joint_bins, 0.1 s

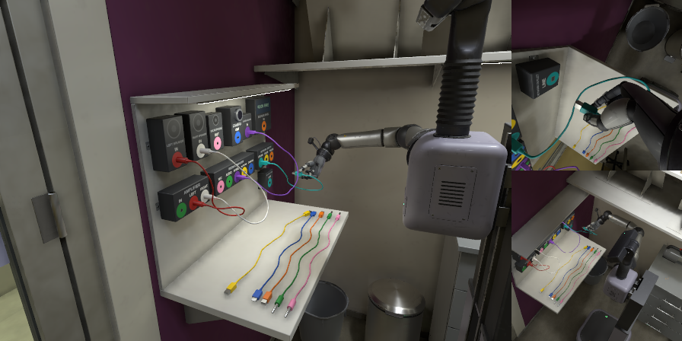R joints 58 85 113 78 137 64 -85, 503 -373 147, 51 86 -9, 3 -13 -99, 3, tips 13 28 104, 13 50 105, 6 38 53, -8 36 47. Torso joints 802. Base. Camera 146 765 534, 42 -86 -30, -90 -43 -4

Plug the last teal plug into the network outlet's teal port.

130 116 127 113 129 132 128 0 128 129 128 128 127 128 128 128 128 128 128 128 128 128 128 128
